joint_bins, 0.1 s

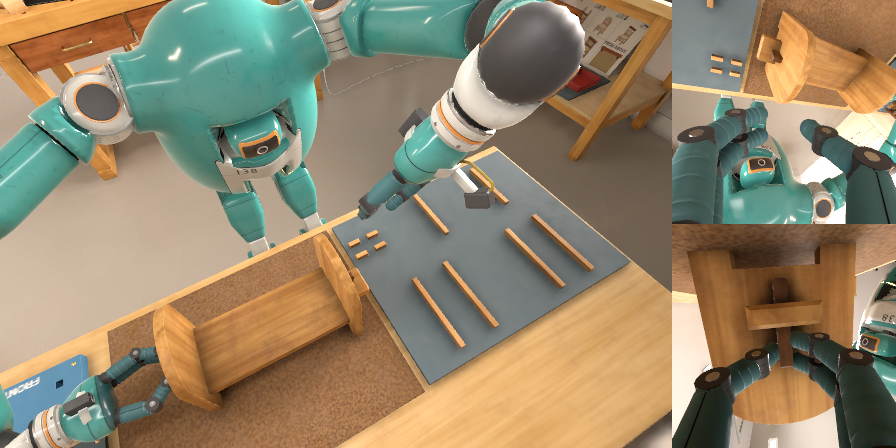R joints 68 79 -67 69 -5 87 -24, 482 -293 877, -11 98 -18, -99 -10 3, 5, tips 0 -11 145, 12 12 146, -12 12 146. L joints 117 54 -58 76 -55 103 -15, 500 80 1083, -30 -38 -88, 32 -90 28, 30, tips 0 24 145, 12 -23 146, -12 -23 146. Torso joints 402. Base. Camera 742 -77 1445, -54 21 -81, 45 89 -8

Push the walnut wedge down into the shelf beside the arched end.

128 127 128 127 128 128 127 0 128 128 128 128 128 128 128 128 128 128 128 128 128 128 128 128 59 128 128 128 128 128 128 128 128 128 128 128 128 128
